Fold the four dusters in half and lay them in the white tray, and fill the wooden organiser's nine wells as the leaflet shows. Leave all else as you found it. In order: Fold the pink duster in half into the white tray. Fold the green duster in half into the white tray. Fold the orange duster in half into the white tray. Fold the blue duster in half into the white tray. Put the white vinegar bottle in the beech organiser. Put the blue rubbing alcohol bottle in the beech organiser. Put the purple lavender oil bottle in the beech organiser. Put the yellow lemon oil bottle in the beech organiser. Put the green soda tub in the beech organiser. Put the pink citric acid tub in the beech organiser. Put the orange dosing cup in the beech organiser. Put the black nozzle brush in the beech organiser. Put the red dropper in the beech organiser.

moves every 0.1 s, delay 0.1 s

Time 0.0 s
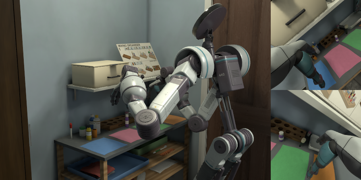C511 R538635833500600499438500578119t521486652i530630654m506630655e611663762 L478619729500600501563501422119t521514652i530370654m506370654e516616607

hold
R502507498500496500500t500503501i500497501m500496500e511505504 L498510507t500497501i500503501m500504500
R504518495500490500500t500507501i500493501m500493500e529512512 L496526517500501500500t500493501i500507501m500507500
R507526494500486500500t500510501i500490501m500490500e543516518 L494537524499502500500t500490501i500510501m500510500
R507528495500485500500t500510500i500490500m500490500e547515520 L494539527499503500500t500490500i500510500m500510500
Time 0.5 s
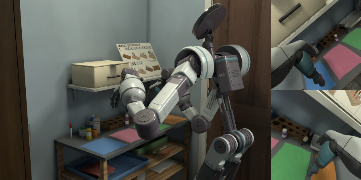C511 R539639831500600500431500572112t521492653i530623655m506625654e616665765 L477627734500600500562500422112t522508653i530377655m506375654e515616608

R506525496500487500500t500510500i500491500m500489500e541511518 L501532528500503500500t500490500i500509500m500511500
R504520497500491501500t500510500i500491500m500489500e532507514 L512522530501503500500t500490500i500509500m500511500
R503515498499493501500t500511500i500490500m500489500e525505512 L520515531501503501500t500490500i500510500m500511500
R502514499499493500500t500511500i500490500m500490500e522503512 L522513531501503501500t500489500i500510500m500510500
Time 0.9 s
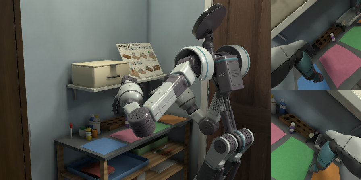C511 R542649829500600501420500560085t522505653i530611655m506610654e633670772 L479639746500600499559499419085t522495653i530389655m506390654e509615613

R502515500499493500500t500511500i500490500m500490500e522502512 L522512532501503500500t500489500i500510500m500510500
R502515500500494501500t500503500i500496500m500495500e523502511 L521512532501503499500t500497500i500504500m500505500e490519530
R502514499500494501500t500503500i500496500m500496500e523502512 L521513531500503499500t500497500i500504500m500504500e494525532
R502514498500493500500t500499500i500499500m500499500e521501513 L522513531500503500500t500501500i500501500m500501500e498527533
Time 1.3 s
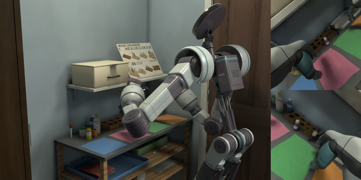C511 R542655829500600501415500552065t522515653i530601655m506600655e642671778 L488644759500600499555499417065t522485653i530399655m506400654e502620624

R503513499499493500500t500507499i500494499m500497499e521500513 L522512531501503500500t500493499i500506499m500503499e500526533
R503515499499494500500t500501500i500499500m500499500e522500512 L522513531501503500500t500499500i500501500m500501500
R502511500499495501500t500503500i500498500m500498500e516499509 L516509523t500497500i500502500m500501500
Rt500499500i500502500m500501500e508500504 L508504511t500501500i500498500m500499500
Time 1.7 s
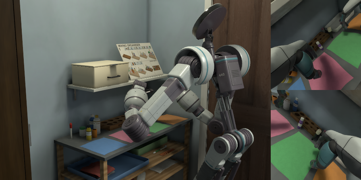C511 R543661828501600500410500544059t522518653i530597655m506598654e651671783 L497649772500600500552500414059t522482653i530403655m506402654e502631639

Ri500501500 Li500499500
Rt500499500m500501500
R499500499
hold
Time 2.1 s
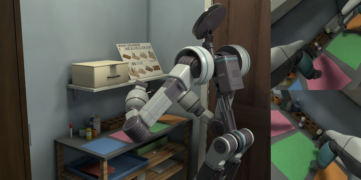C511 R543661828500600500409500542060t522518653i530598655m506599654e653671784 L498650773500600500552500414061t522482653i530402655m506401654e502634642

hold
hold
R500501500
hold
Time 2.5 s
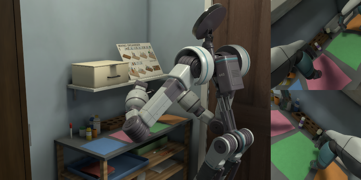C511 R543661828500600500409500542060t522518653i530598655m506599654e653671784 L498650774500600500552500414061t522482653i530402655m506401654e502633642

hold
hold
R500505500501500500500e506499504 L509509513
R500510500e513499507 L519518525500499500500
R501514501e517499508 L525523531
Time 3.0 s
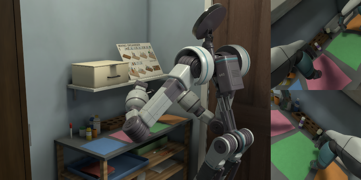C511 R543662828500600500409500542060t522518653i530598655m506599654e654671785 L499651775500600500552500414061t522483653i530402655m506401654e503635644

R501513502500500501500e517498508 L525521532501499501500
R501514500500500501500e517499507 L524522531501499501500
R501514499501500501500e517499506 L524522529501499501500
R501500500500500500500 L501499500500500500500
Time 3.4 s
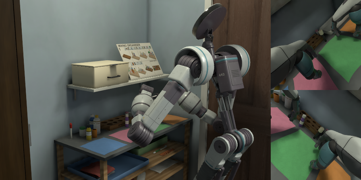C511 R542667827499600500409499542060t522518653i530598655m506599654e660670788 L509661788500600500553501415061t522482653i530402655m506401654e509647658

L494490489
hold
hold
hold
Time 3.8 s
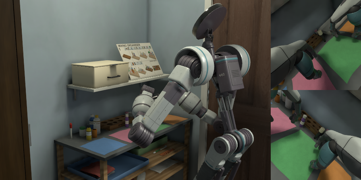C511 R543667827499600500409499542060t522518653i530598655m506599654e660670788 L510661788500600500553501415061t522483653i530402655m506401654e510647658

hold
Re496502493
Re492503486
Re490504483
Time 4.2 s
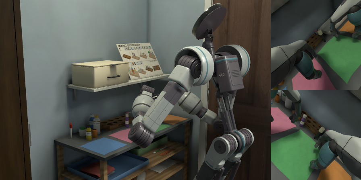C511 R543667828499600500409499542060t522518653i530598655m506599654e659670787 L509661788500600500553501415061t522483653i530402655m506401654e509647658

R500500499
hold
hold
hold
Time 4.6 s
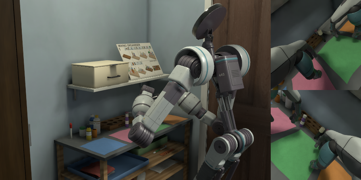C511 R543667827499600500409499542060t522518653i530598655m506599654e657672782 L509661788500600500553501415061t522483653i530402655m506401654e509647658

hold
B500501500
B499505498
B498509496
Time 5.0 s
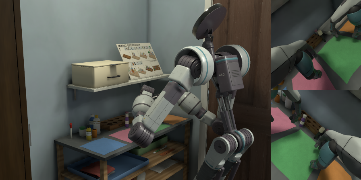C511 R543668827499600500409499542060t522518653i530598655m506599654e657671782 L509661788500600500553500415061t522483653i530402655m506401654e509647658

B497514495
B496518494
B495522492
B494526490
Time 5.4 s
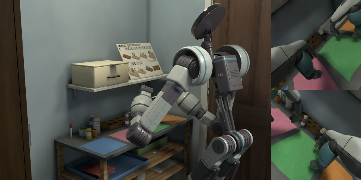C511 R541668824499600500410499543060t522518653i530598655m506599654e654671778 L507661786500600500552500415061t522483653i530402655m506401654e505647656

B494530488
B493532487
B493535487
B492537487
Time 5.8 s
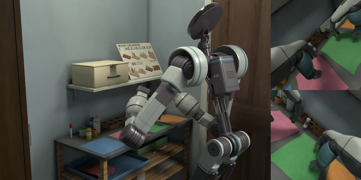C511 R537667818499600500411499547060t522518653i530598655m506599654e649671767 L502661780500600500549500413061t522483653i530402655m506401654e496647650

B492538486
B492538485
B492538485
B492538485
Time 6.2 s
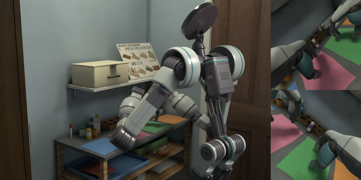C511 R531667809499600500413499550060t522518653i530598655m506599654e641671754 L494661773500600500545501411061t522483653i530402655m506401654e483647643

B492538486
B493536487
B493534487
B494532488
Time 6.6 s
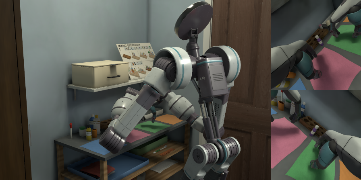C511 R524667800499600500416499554060t522518653i530598655m506599654e632671741 L486661766500600500542501409061t522483653i530402655m506401654e469647637

B494529489
B495525491
B495521492
B496517493
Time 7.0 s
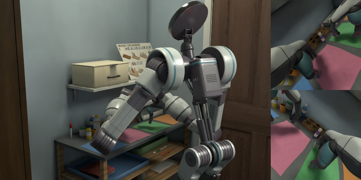C511 R519667794499600501417499556060t522518653i530598655m506599654e625671731 L480661761500600500539501408061t522483653i530402655m506401654e459647632

B497512495
B498508497
hold
hold
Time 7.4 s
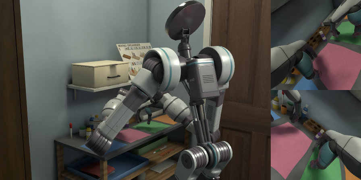C511 R517667791499600501418499558060t522518653i530598655m506599654e621671726 L477661758500600501537501407061t522483653i530402655m506401654e454647630

hold
hold
hold
hold
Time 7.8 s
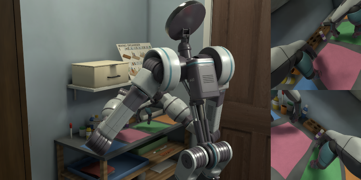C511 R517667791499600500418499558060t522518653i530598655m506599654e621671726 L477661759500600500537500407061t522483653i530402655m506401654e454647630

R489506489e507498507 L499510491500493500500
R479512478501501500500e513496514 L498521483500486501500
R475515473e513495518 L498527478501483501500
R476514474501501501500e510495518 L497525480501484501500
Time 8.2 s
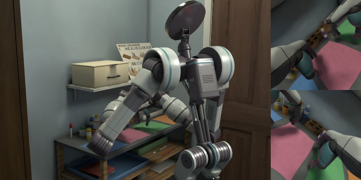C511 R513670787499600501419499558060t522518653i530598655m506599654e624671729 L476665755500600500546501411061t522482653i530402655m506401654e457649626

R484513484e507497510 L498520487500490501500
R494513494 L499515496
R499511500 L501512501
R500511500 L501512501
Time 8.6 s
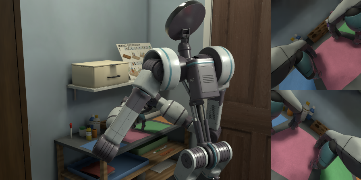C511 R506676779499600502419498559060t522518653i530598655m506599654e627669734 L476673750499600501559502419061t522483653i530402655m506401654e464652619

hold
hold
R500500500 L500500500
hold
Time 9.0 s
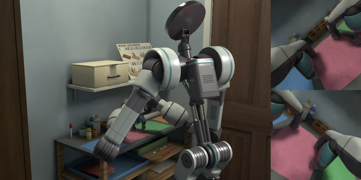C511 R506678779498600502419498559060t522518653i530598655m506599654e628670732 L476676750498600501559502419061t522483653i530402655m506401654e465652619

hold
hold
R500499500
R501498500
hold
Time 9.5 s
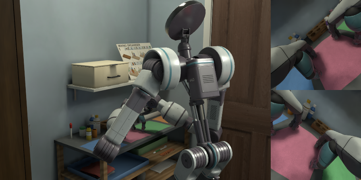C511 R506678779498600502419498559060t522518653i530598655m506599654e628670732 L476677750498600501559502419061t522483653i530402655m506401654e465652619

hold
hold
R499501500 L500501500
R499502500 L500502500
R500503500 L500503500
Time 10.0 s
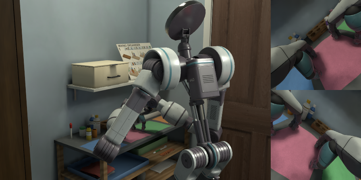C511 R506678779498600502419498559060t522518653i530598655m506599654e628670732 L476677750498600501559502419061t522483653i530402655m506401654e465652619

R500504500 L500503500
R500504500 L500503500
R500503500 L500503500
R500503501 L500503500
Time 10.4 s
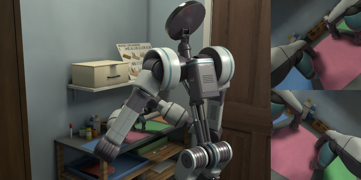C511 R506680779498600502419498559060t522518653i530598655m506599654e628670732 L476678750498600501559502419061t522483653i530402655m506401654e465652618

R500503501 L500503500
R500503500 L500503500
R500504500 L500503500
R500503500 L500504500
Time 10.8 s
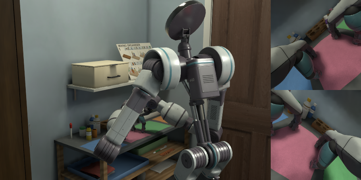C511 R506680779498600502419498559060t521518653i530598655m506599654e628670732 L476679750498600501559502419061t522482653i530402655m506401654e466652618

Lt500500501
hold
hold
L499503500500500500500
